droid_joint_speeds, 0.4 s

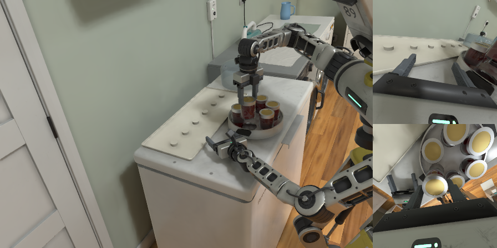R joints 116 77 -104 121 -79 96 104, 350 -322 1017, 1 0 -100, -86 -51 -1, 59. L joints 48 -3 -78 65 -20 3 -114, 476 -261 897, 36 -93 -9, -93 -37 0, 90. Torso joints 402. Base. Camera 566 759 1619, 3 -84 -54, -99 3 -10

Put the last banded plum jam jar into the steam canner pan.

[-0.20, 0.08, -0.09, 0.08, -0.19, -0.20, -0.28, 0.55, 0.00, 0.00, 0.00, 0.00, 0.00, 0.00, 0.00, 0.18, 0.000, 0.000, 0.000, 0.000]
